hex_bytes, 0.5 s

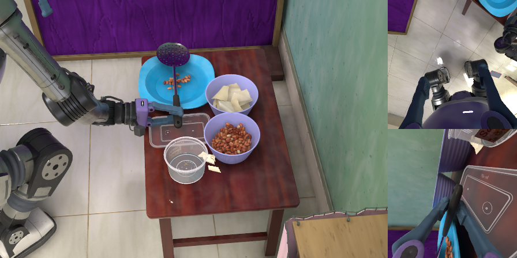R -65 1230 1068, 98 18 10, -18 98 -1, 13. L -444 957 1235, 0 100 0, 76 0 -65, 100. Camera 1271, -1 77 64, 100 2 0

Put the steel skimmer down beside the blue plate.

8058067E67FD8017F6BF9800801800800800800000
